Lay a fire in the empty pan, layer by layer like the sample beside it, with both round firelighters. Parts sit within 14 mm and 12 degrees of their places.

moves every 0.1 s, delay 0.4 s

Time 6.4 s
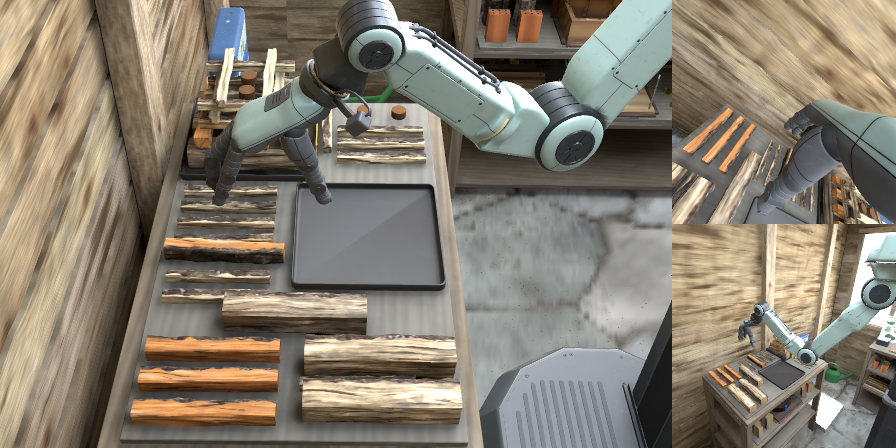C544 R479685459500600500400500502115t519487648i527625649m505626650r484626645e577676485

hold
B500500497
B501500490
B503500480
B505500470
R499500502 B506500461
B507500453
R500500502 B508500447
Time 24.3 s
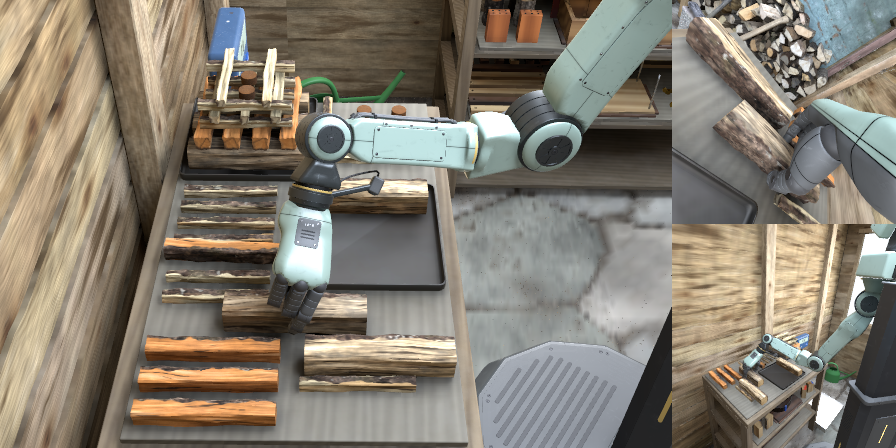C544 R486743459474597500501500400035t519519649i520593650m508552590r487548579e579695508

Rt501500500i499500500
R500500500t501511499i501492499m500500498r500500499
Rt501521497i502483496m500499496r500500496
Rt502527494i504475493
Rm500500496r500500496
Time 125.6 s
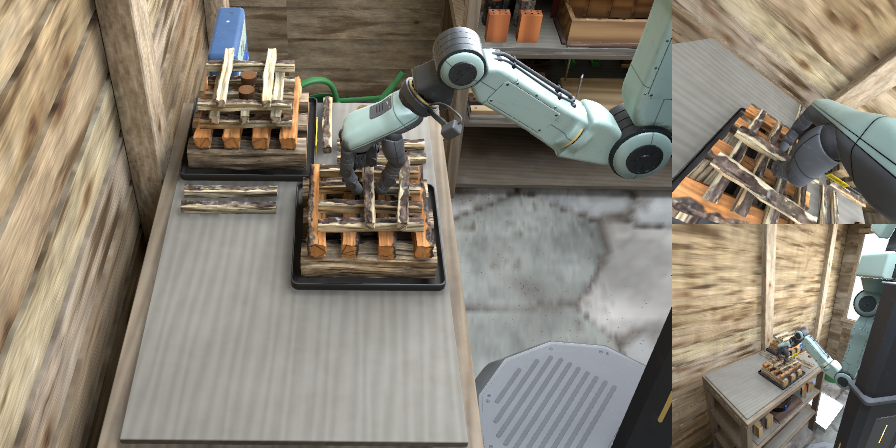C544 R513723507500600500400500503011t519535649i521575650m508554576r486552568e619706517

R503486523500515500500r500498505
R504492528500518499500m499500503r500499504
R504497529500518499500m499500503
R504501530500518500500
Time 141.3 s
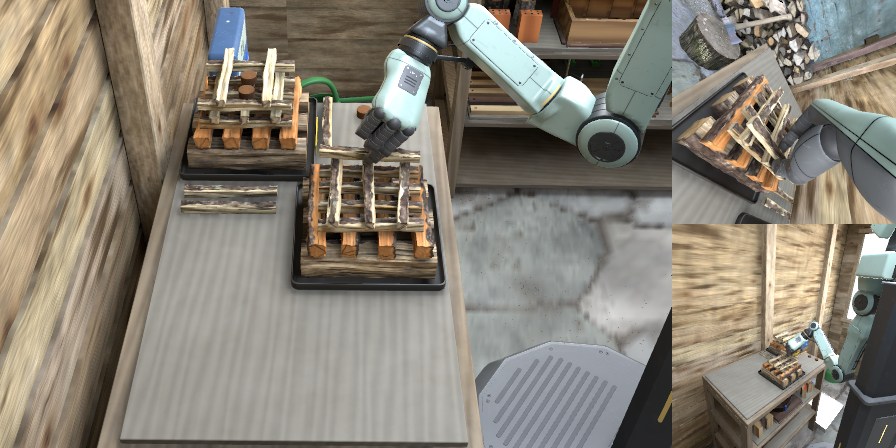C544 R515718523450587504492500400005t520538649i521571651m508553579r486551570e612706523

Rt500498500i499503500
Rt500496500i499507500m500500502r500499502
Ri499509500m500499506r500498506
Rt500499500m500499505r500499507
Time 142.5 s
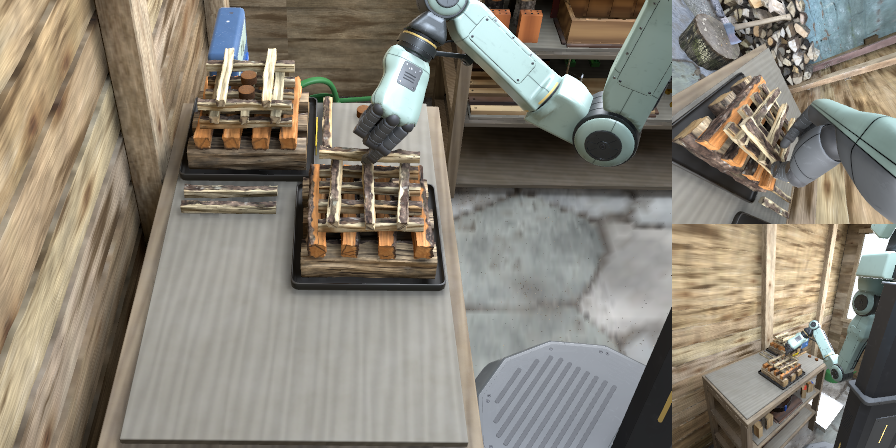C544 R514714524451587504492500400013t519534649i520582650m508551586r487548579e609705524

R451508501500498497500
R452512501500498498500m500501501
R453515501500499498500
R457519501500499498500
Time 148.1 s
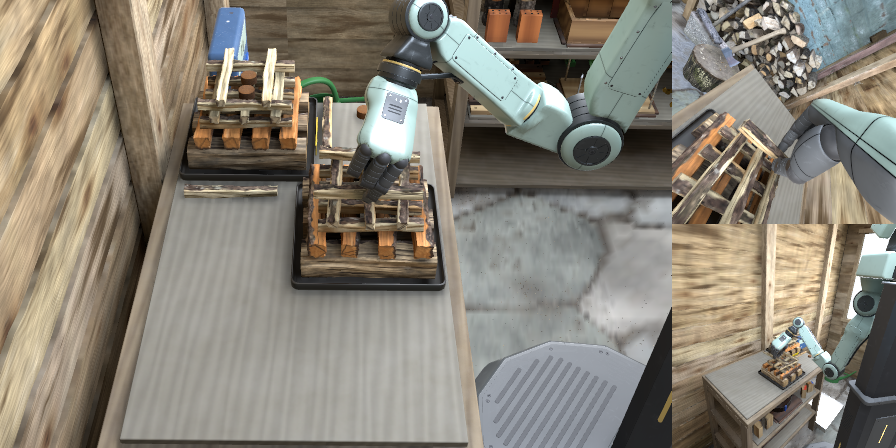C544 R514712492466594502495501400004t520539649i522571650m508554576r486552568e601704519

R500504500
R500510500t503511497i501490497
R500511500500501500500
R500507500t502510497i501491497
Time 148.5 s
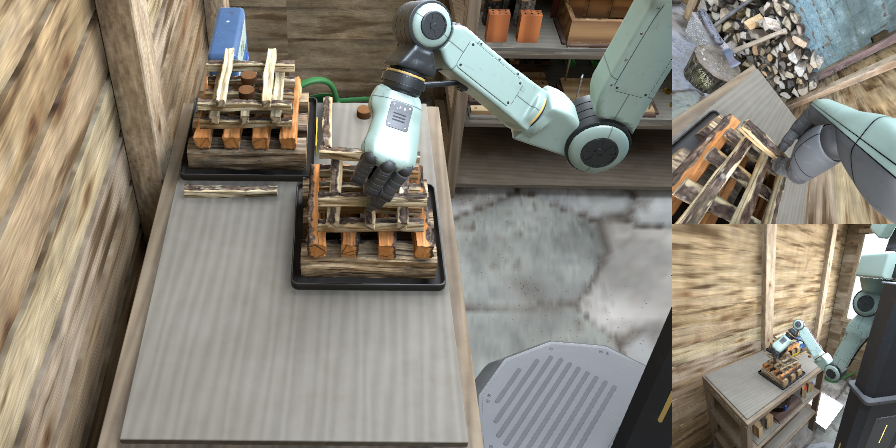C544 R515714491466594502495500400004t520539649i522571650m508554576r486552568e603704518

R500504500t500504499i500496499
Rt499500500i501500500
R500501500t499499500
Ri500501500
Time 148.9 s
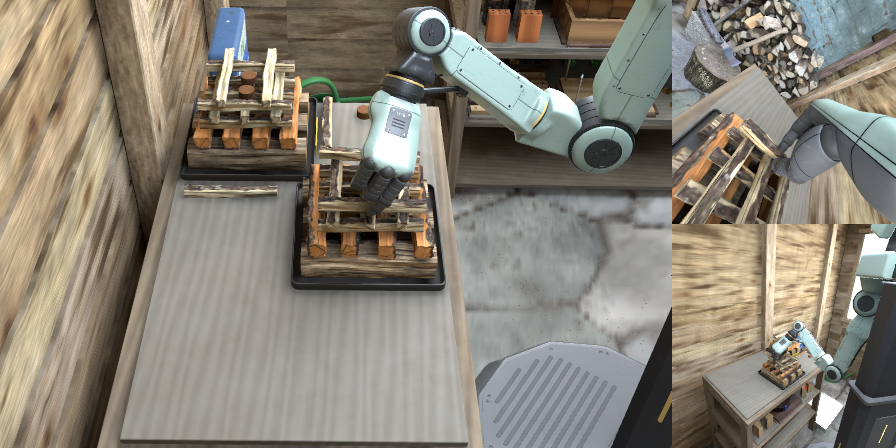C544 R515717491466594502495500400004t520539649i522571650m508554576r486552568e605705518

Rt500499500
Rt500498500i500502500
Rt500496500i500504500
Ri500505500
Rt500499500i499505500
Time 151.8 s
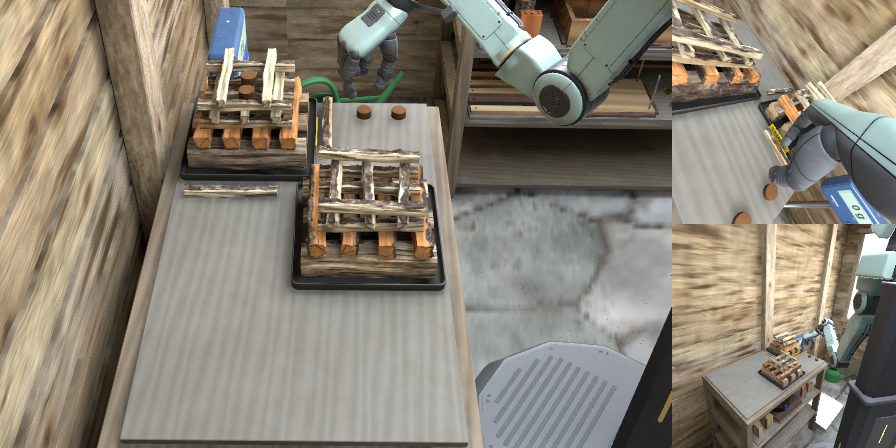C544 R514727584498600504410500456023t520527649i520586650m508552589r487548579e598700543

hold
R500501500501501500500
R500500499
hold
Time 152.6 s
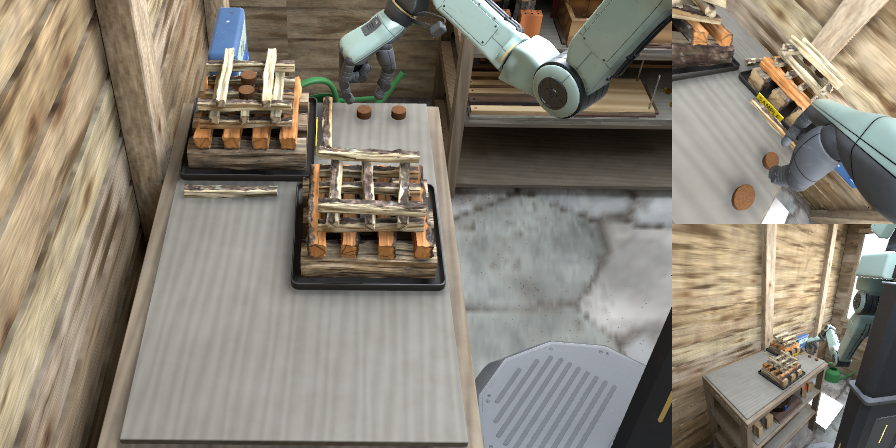C544 R514740597500600500403500474023t520527649i520586650m508552589r487548579e598699547

R500518500
R500512500t500502500i500498500
R501507499t500505500i501495500
R500503500t500505500
R500501500t500505500i501495500
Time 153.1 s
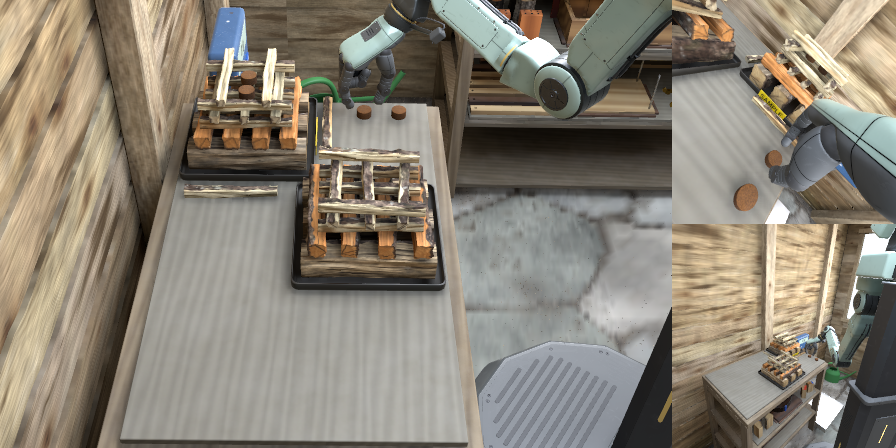C544 R514744597500600500403500474023t520527649i520586650m508552589r487548579e599699546

Rt500504500i500495500
Rt500504500i500495500
Rt500501500i500499500
Rt500504499i500496499m500500499
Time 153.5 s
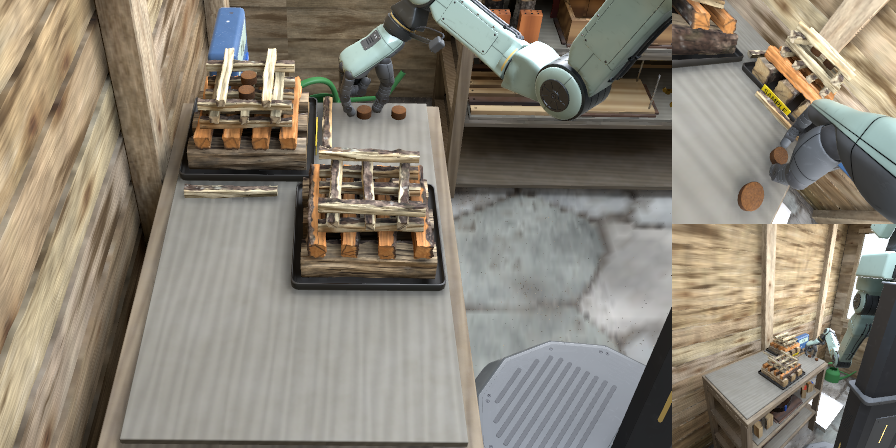C544 R514748597500600500403500474017t520530649i520582650m508552589r487548579e599699546

Rt500508498i501492498m500500497r500501497
Rt501511497i502488497m500499496r500500496
Rm500500496
R500498500t501512497i502488497m500500496r500500497
R500486498m500500496r500500497
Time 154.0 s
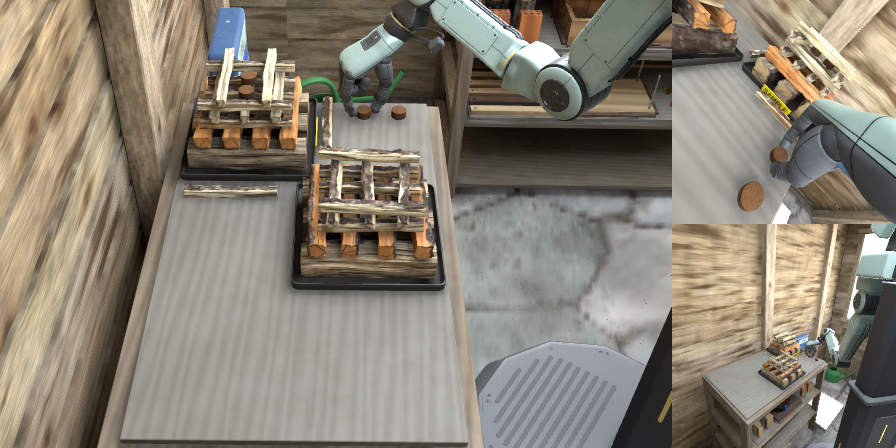C544 R514748597500600500403500474013t520533649i521579650m508552589r487548579e599699546

R500473495m500500496r500500497
R500467483500502500500m500500496r500501497
R500466469500503500500m500500496r500501497
R499467460499503500500
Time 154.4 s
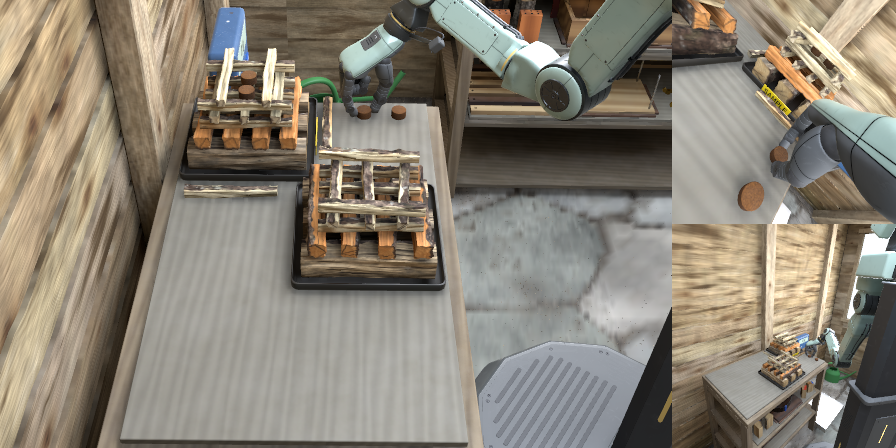C544 R514748596500600500403500474011t520534648i521578650m508552584r487548575e599699546

R499470457499503500500m500501497r500501497
R499473456499504500500
R500475455499504499500
R499477454499503499500m500501499r500502499
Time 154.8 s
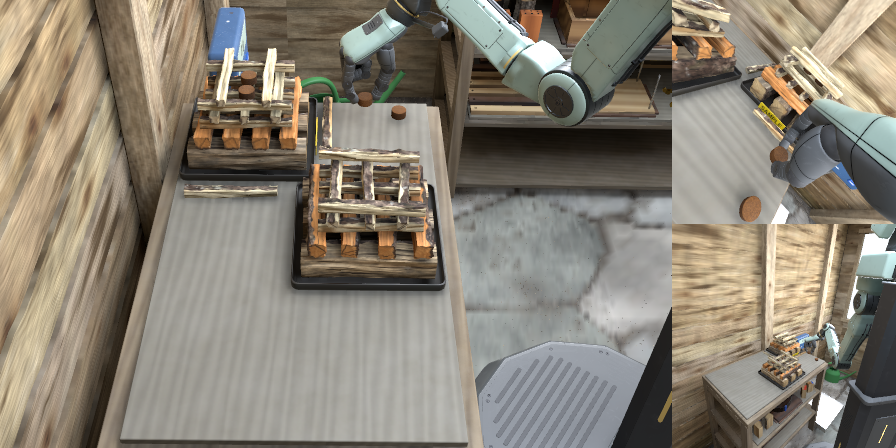C544 R514735589500600501403500477011t519534648i521578650m508552579r487549571e600701542

R499478453500503500500
R499479453500503500500
R500480452499503500500
R499481452499503500500
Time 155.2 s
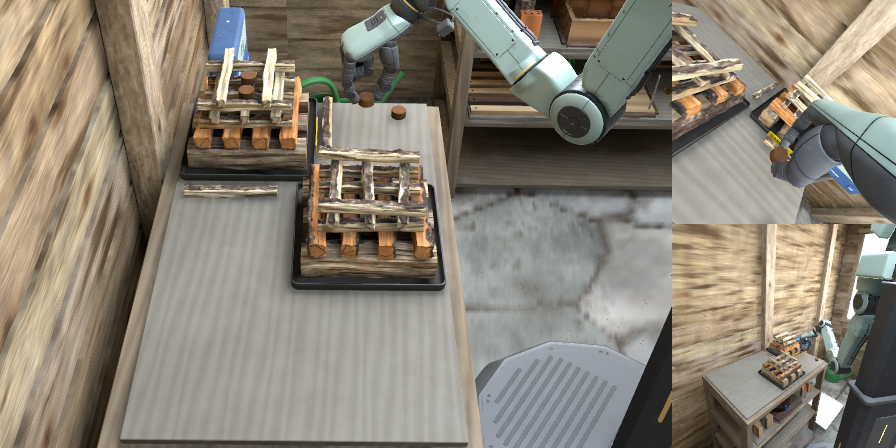C544 R514722570500600500402500482012t519534648i521578650m508553576r487550568e604703533

R499483452499503500500
R499485451499503500500
R500487450499503500500
R499490450499503500500
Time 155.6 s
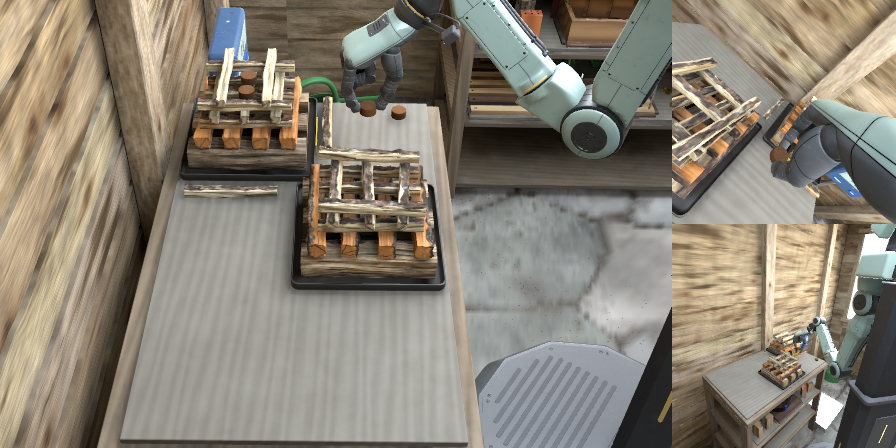C544 R514713549500600501401500487012t519534648i521578650m508554576r487552568e607705526

R499494450499503500500
R499503450499503500500
R500513454499503500500
R500522469500503500500
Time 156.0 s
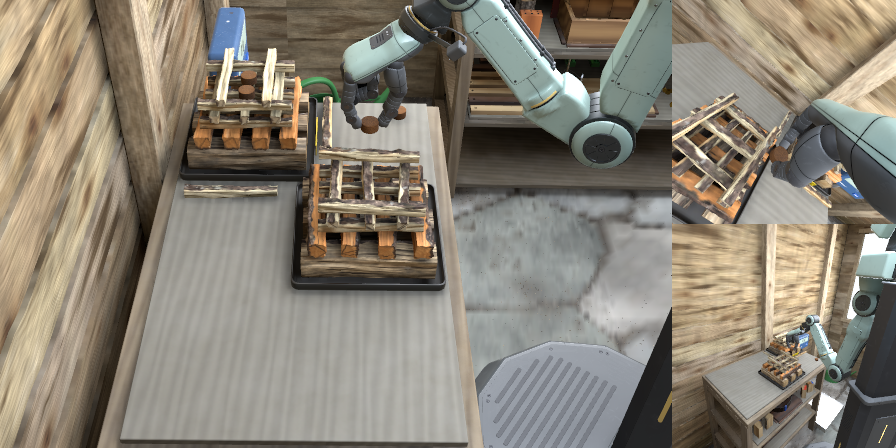C544 R514706527500600501400500492012t519534648i521578650m508554576r487552568e607705521

R500525484500502500500
R500516495499501500500
Rt502511498
R500500501
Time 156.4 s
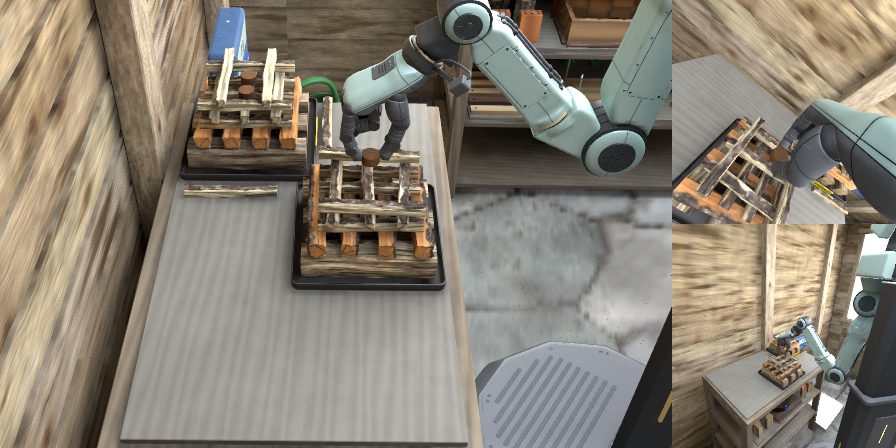C544 R514707506500600500400500498012t519534648i521578650m508554576r487552568e609705517

hold
R500501500
R500506500
R499510501
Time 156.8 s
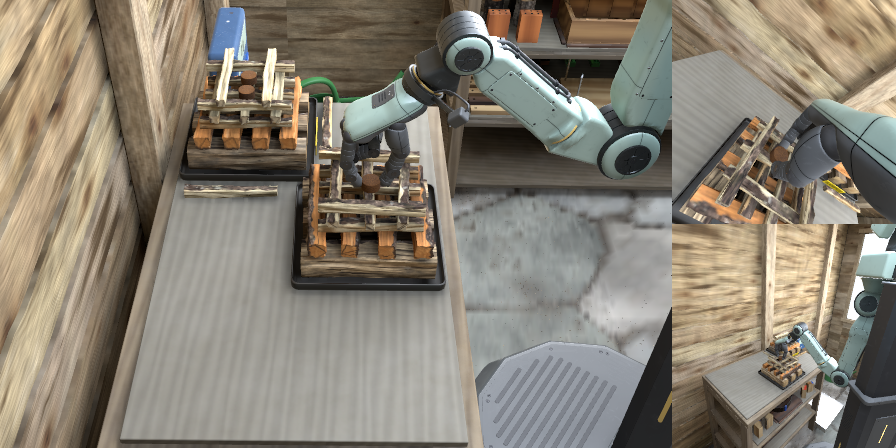C544 R514714502500600500400500500012t519534648i521578650m508554576r487552568e614706516

R499509501
R500506500t501509498i501491498
R500504500t500503499i500497499
R500502500t500499500i500501500
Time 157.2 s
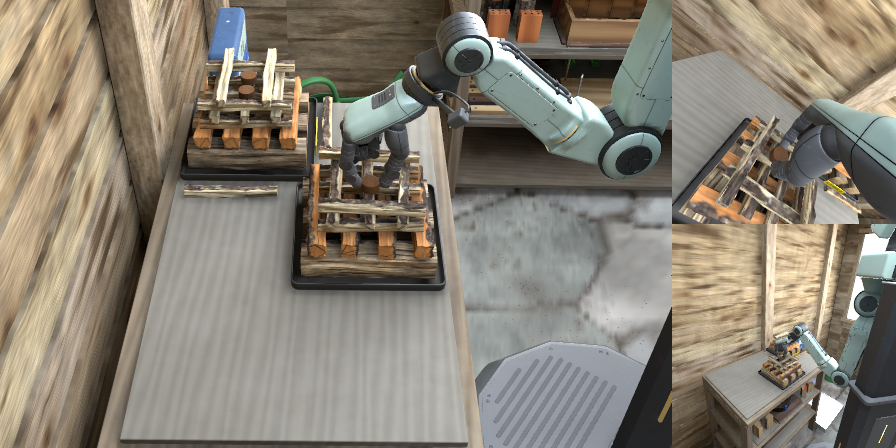C544 R514715502500600500400500500012t520534649i521577650m508554576r487552568e614706516

hold
Rt500499500i500501500
Rt500499500i500501500
Rt500497500i500503500
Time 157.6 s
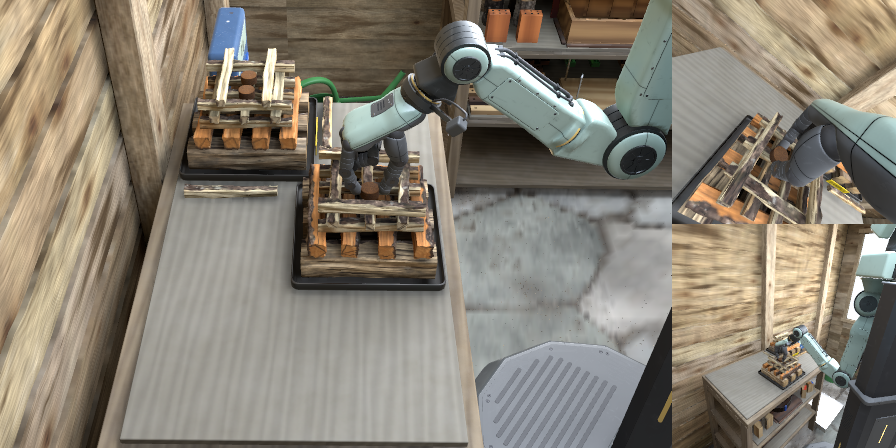C544 R514718502500600500400500500012t520534649i521578650m508554576r487552568e616706517

Rt500495500i499504500m500499504r500498503
Rt500496500m500499507r500497507
R500498500t500498500m500500507r500497508
R500487502m499500507r500498508
R501474506m500500503
R505475522t500498500i500502500m500500503r500500503
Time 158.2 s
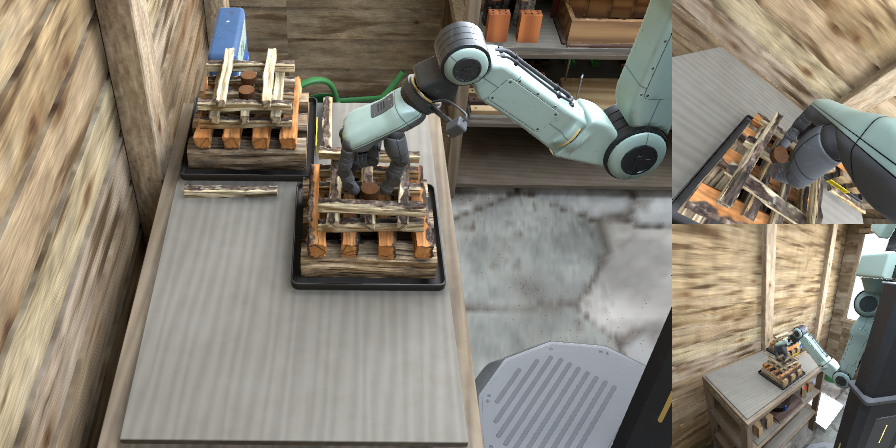C544 R514718502500600500400500500018t520530649i521582650m508554577r487552568e616706517

R508485541m500500503
R510496551t500499500r500500501
R511504554m500500503
R511509553m500500502
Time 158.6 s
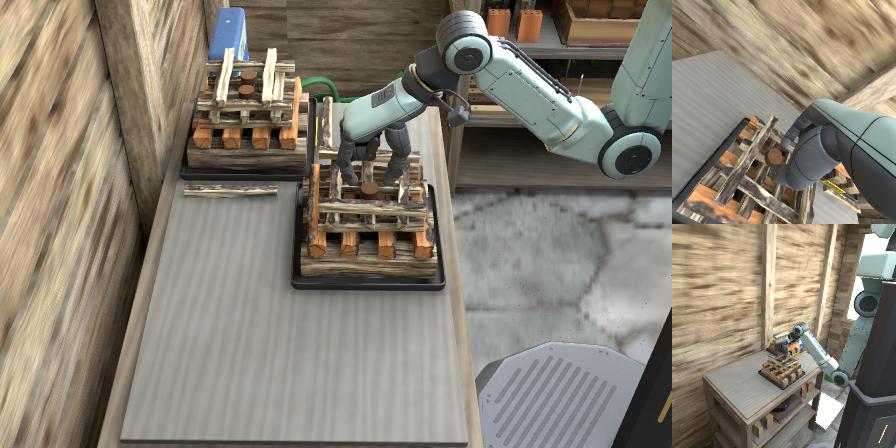C544 R514713503500600500400500500021t520528649i520584650m508553585r487548578e613706516

R511513552
R510515551
R510516551
R510517551
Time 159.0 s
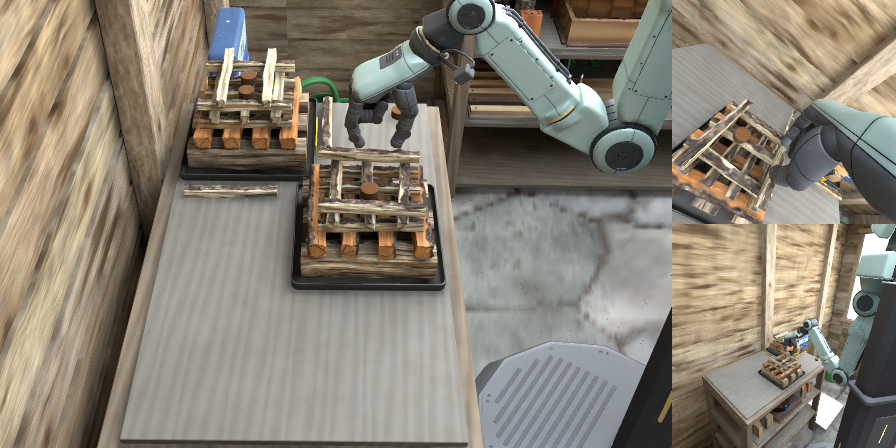C544 R518710523500600499400500500023t519527649i520586650m508552588r487548579e614706519

R510518550
R510519549
R510520549
R509521549
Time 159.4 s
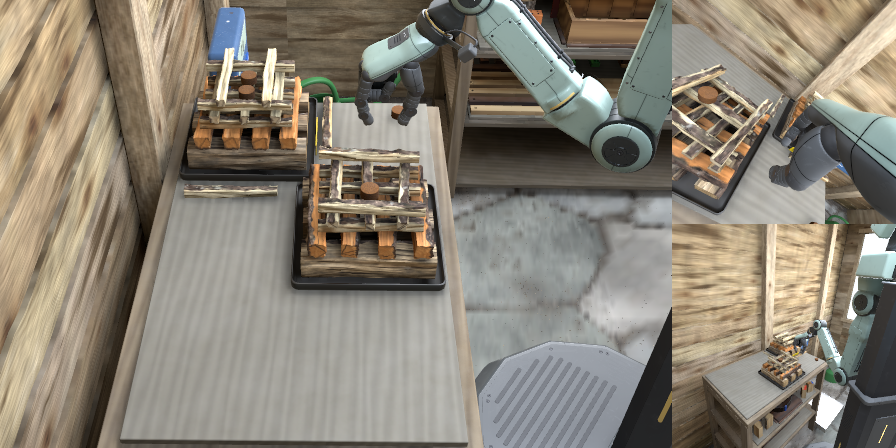C544 R522716546500600499400500499023t519527649i520586650m508552589r487548579e617706521

R509522549
R510524548
R509525546
R508524537
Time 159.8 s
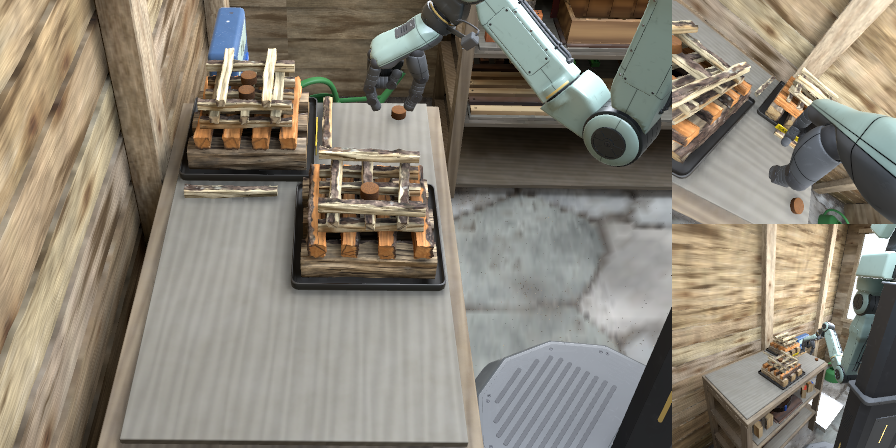C544 R526724568500600499400500499023t519527649i520586650m508552589r487548579e615706525

R505520526
R502512513
R501504504
hold
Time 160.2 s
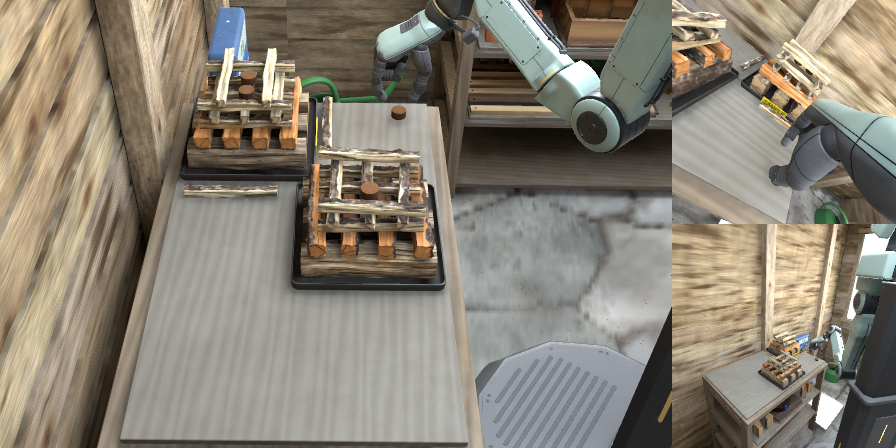C544 R530735589500600499400500499023t519527649i520586650m508552589r487548579e612705532

hold
R499509500
R499518500
R499518500
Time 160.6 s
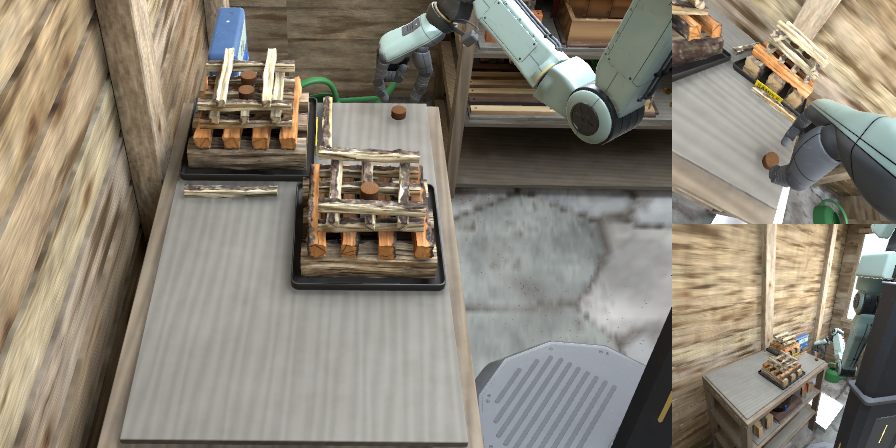C544 R531740597500600500400500500023t519527649i520586650m508552589r487548579e611704535

R500512500t500502500i500497500
R500506499t500506500i500493500
R500503500
Rt500505500i501493500
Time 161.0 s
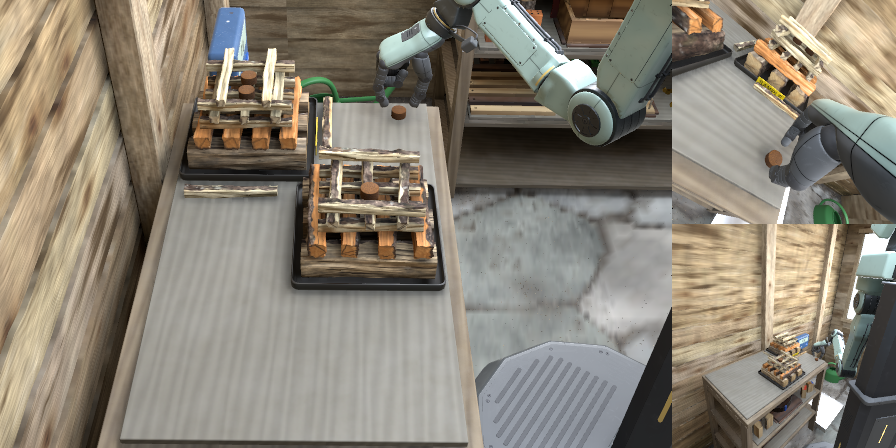C544 R531744597500600500400500500023t519527649i520586650m508552589r487548579e612704534

Rt500505500i501493500
Ri501496500
Rt500504499i500495499
Rt501508498i501491497m500500497r500501497
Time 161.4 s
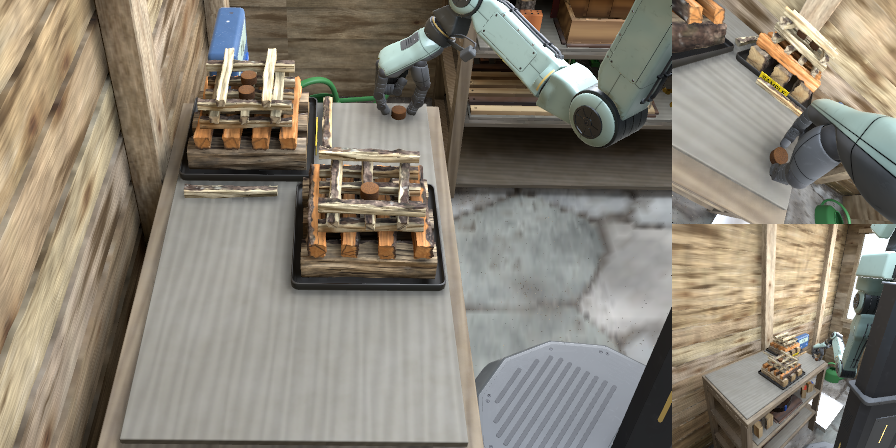C544 R531748597500600500400500500016t520531649i520581650m508552589r487548579e612704534

Rt501512497i502488496m500499496r500500496
Rt501512497
Rt501513497i502488497m500500496r500500497
R500498499m500500496r500500497
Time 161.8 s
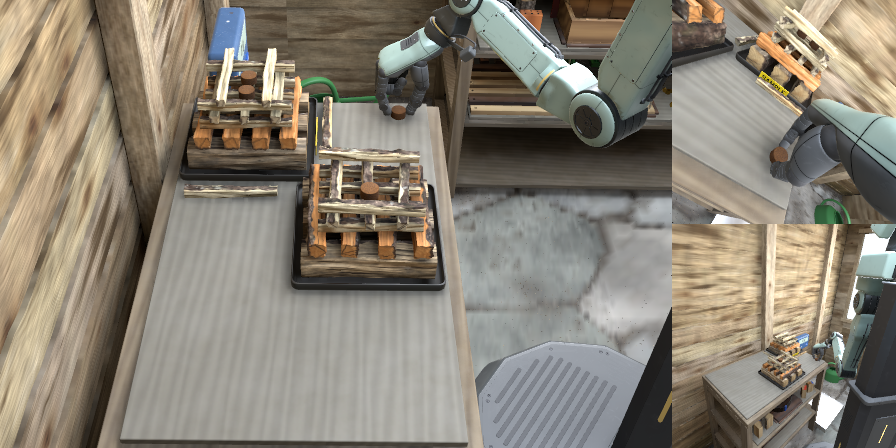C544 R531748597500600500400500500013t520533649i521578651m508552589r487548579e612704534

R500487497m500500496r500500497
R499474494m500500496r500501497
R495467481m500500496r500501497
R492466467
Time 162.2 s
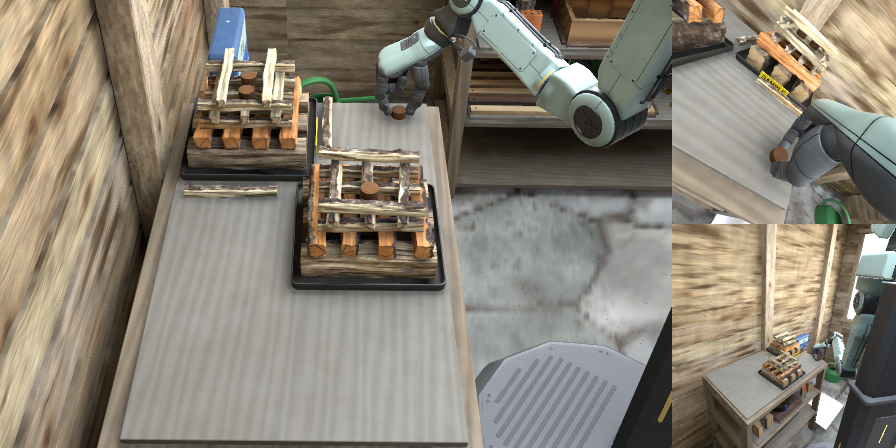C544 R531748597500600500400500500012t520534649i521577650m508552584r487549575e612704534

R491469460t502513497m500501497r500501497
R491470458
R490472457
R490474457m500501498r500501498
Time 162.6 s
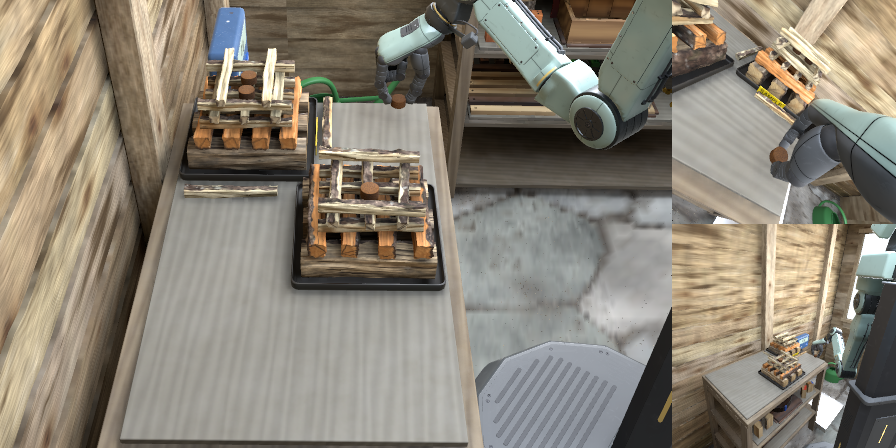C544 R530737591500600500400500500012t519534649i521577650m508552579r487550571e612705533

R490475456
R490476455
R489477454
R489478454
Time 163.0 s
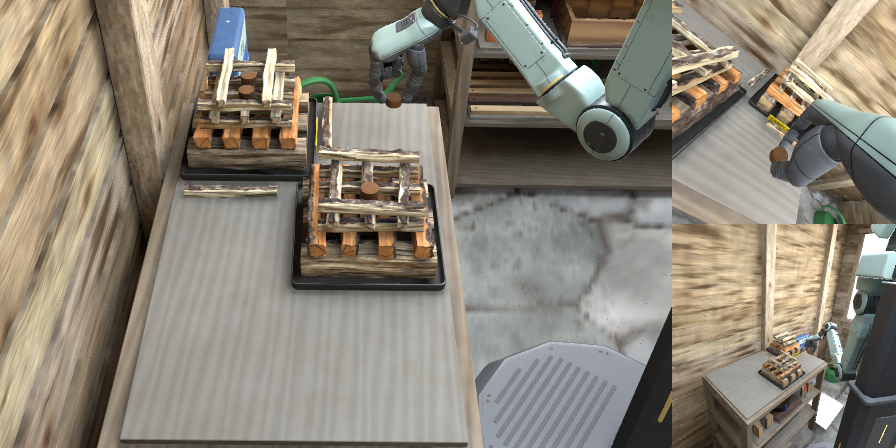C544 R526724572500600501400500500012t520534649i521577650m508553577r487550568e614706527

R489480454
R489482453
R489485452
R489489451
